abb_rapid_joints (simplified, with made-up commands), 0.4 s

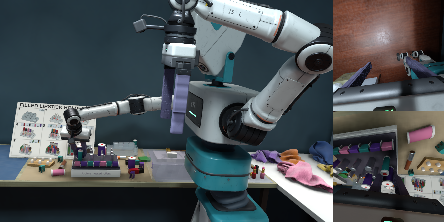R joints 74 36 -84 53 51 -98 -60, 558 -482 862, -12 -57 -81, 98 -21 0, 35. L joints 13 136 9 100 140 -102 14, 305 398 1242, 0 0 -100, 0 -100 0, 128. Torso joints 376. Base. Camera 447 1082 1390, -18 -97 -18, -98 17 9
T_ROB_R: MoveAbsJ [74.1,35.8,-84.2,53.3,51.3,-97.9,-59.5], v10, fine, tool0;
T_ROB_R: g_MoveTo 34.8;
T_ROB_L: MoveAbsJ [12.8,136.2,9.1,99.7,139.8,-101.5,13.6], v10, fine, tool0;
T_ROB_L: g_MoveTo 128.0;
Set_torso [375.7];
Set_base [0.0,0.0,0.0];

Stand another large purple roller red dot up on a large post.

T_ROB_R: MoveAbsJ [73.7,35.5,-84.2,53.1,51.3,-97.4,-59.4], v20, fine, tool0;
T_ROB_R: g_MoveTo 45.8;
